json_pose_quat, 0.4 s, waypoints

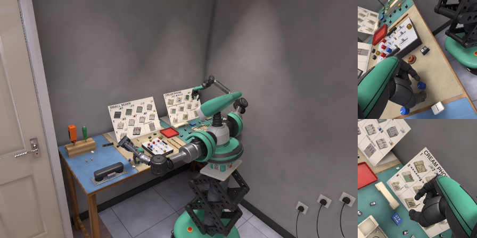R 472 -331 291, 2 1 -100, 98 18 2, 13, tips 15 28 124, 15 67 126, 7 44 74, -10 40 66, -21 39 59. L 438 370 19, 1 0 -100, 9 100 0, 15, tips 15 -26 125, 15 -68 125, 6 -44 74, -10 -40 66, -22 -39 60. Base. Camera -560 1319 1065, 52 -72 -45, -78 -62 8
{"right": {"position": [0.472, -0.331, 0.291], "rotation": [0.004, 0.642, 0.767, 0.012], "gripper": 0.013, "thumb": [0.015, 0.028, 0.124], "index": [0.015, 0.067, 0.126], "middle": [0.007, 0.044, 0.074], "ring": [-0.010, 0.040, 0.066], "little": [-0.021, 0.039, 0.059]}, "left": {"position": [0.438, 0.370, 0.019], "rotation": [0.003, 0.045, 0.999, 0.001], "gripper": 0.015, "thumb": [0.015, -0.026, 0.125], "index": [0.015, -0.068, 0.125], "middle": [0.006, -0.044, 0.074], "ring": [-0.010, -0.040, 0.066], "little": [-0.022, -0.039, 0.060]}, "base": [0.000, 0.000, 0.000]}

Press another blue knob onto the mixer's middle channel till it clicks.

{"right": {"middle": [0.006, 0.043, 0.074]}, "left": {"gripper": 0.002, "thumb": [0.015, -0.035, 0.125], "index": [0.015, -0.059, 0.125], "middle": [0.006, -0.044, 0.073], "ring": [-0.010, -0.040, 0.065], "little": [-0.021, -0.039, 0.059]}}
